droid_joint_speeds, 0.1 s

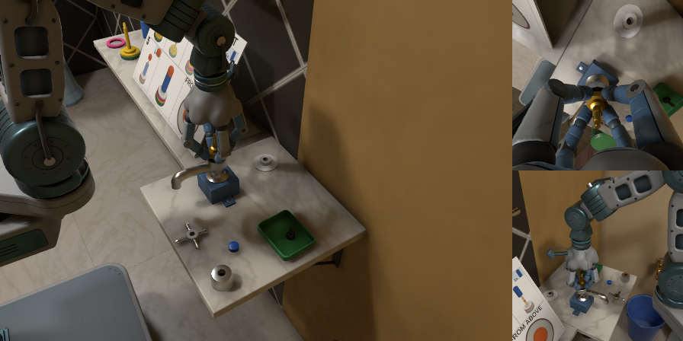R joints 36 -41 5 126 0 49 100, 491 -73 119, 0 0 -100, -10 -100 0, 25, tips 0 -22 156, 22 0 157, 0 21 157, -22 0 157. Torso joints 503. Camera 245 -700 705, 34 63 -69, 88 -47 1

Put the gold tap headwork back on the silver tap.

[-0.31, 0.46, -0.13, 0.16, -0.03, -0.03, 1.97, 0.93, 0.000, -0.101, 0.050, 0.170, -0.010, 0.110, 0.000, 0.179, 0.110, -0.180, -0.010, 0.110, 0.000]
